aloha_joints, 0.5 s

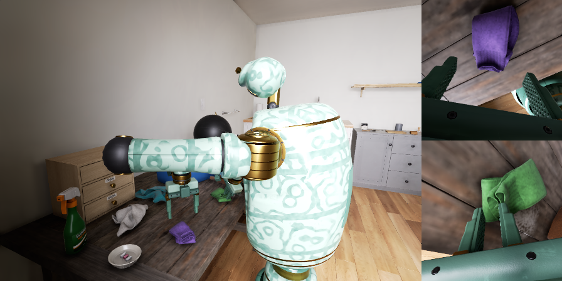R joints 62 51 -98 141 75 -139 93, 339 -252 43, 40 -35 -85, 66 -54 53, 20. L joints 102 31 -108 123 109 -89 77, 381 99 111, -1 -1 -100, -66 -75 1, 90. Torso joints 277. Base. Camera -47 774 539, 41 -89 -19, -91 -42 0
[1.783, 0.543, -1.880, 2.141, 1.899, -1.547, 1.336, 0.82, 1.086, 0.892, -1.713, 2.468, 1.317, -2.426, 1.624, 0.18, 0.277, 0.000, 0.000, 0.000]

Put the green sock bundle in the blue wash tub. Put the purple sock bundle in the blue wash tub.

[1.783, 0.543, -1.880, 2.140, 1.899, -1.547, 1.336, 0.82, 1.129, 0.968, -1.589, 2.473, 1.455, -2.177, 1.484, 0.29, 0.277, 0.000, 0.000, 0.000]
